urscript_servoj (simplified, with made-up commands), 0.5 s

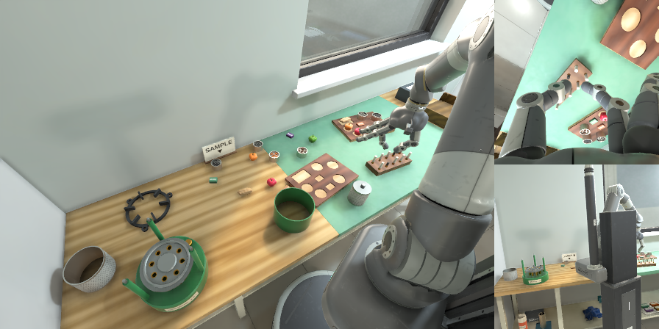R joints 70 26 -4 103 -13 60 -102, 219 -513 157, 0 0 -100, 98 20 0, 17, tips 0 -22 176, 30 122 159, 0 19 178, -30 122 159. Torso joints 735. Camera 184 353 767, 48 -50 -72, -74 -67 -4
servoj([1.2136, 0.4607, -0.0733, 1.7899, -0.2336, 1.0465, -1.7863])
rq_move(226)
set_thumb([0.000, -0.022, 0.176])
set_index([0.030, 0.122, 0.159])
set_middle([0.000, 0.019, 0.178])
set_ring([-0.030, 0.122, 0.159])
set_torso([0.735])

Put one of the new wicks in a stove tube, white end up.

servoj([1.2127, 0.4829, -0.0715, 1.8058, -0.2196, 0.9968, -1.7743])
rq_move(225)
set_index([0.030, 0.126, 0.156])
set_middle([0.000, 0.019, 0.179])
set_ring([-0.030, 0.126, 0.156])
